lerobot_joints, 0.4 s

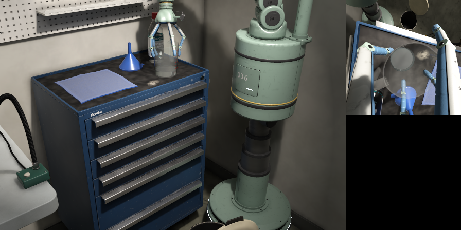R joints 43 12 24 22 -29 20 -15, 284 -346 1057, 16 20 -97, 77 -64 -1, 107, tips 0 -54 191, 114 -37 183, 41 56 191, -33 45 191, -114 -37 185. Torso joints 284. Camera 1262 857 1561, -57 -68 -47, -76 65 0
{"j1.pos": 43.2, "j2.pos": 11.6, "j3.pos": 23.6, "j4.pos": 21.7, "j5.pos": -28.7, "j6.pos": 20.2, "j7.pos": -14.6, "grip.pos": 58, "thumb_x.pos": 0.0, "thumb_y.pos": -54.1, "thumb_z.pos": 191.3, "index_x.pos": 114.4, "index_y.pos": -37.2, "index_z.pos": 183.3, "middle_x.pos": 40.5, "middle_y.pos": 55.8, "middle_z.pos": 191.4, "ring_x.pos": -32.5, "ring_y.pos": 44.8, "ring_z.pos": 191.4, "little_x.pos": -113.7, "little_y.pos": -36.9, "little_z.pos": 185.1, "t1.pos": 283.6}

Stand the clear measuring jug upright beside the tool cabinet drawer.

{"j1.pos": 40.9, "j2.pos": 10.0, "j3.pos": 22.6, "j4.pos": 21.3, "j5.pos": -27.5, "j6.pos": 22.3, "j7.pos": -15.0, "grip.pos": 50, "thumb_x.pos": 0.0, "thumb_y.pos": -25.2, "thumb_z.pos": 186.3, "index_x.pos": 102.9, "index_y.pos": -33.6, "index_z.pos": 189.3, "middle_x.pos": 22.9, "middle_y.pos": 31.4, "middle_z.pos": 190.3, "ring_x.pos": -15.5, "ring_y.pos": 23.8, "ring_z.pos": 187.4, "little_x.pos": -120.1, "little_y.pos": -39.3, "little_z.pos": 180.2, "t1.pos": 283.7}
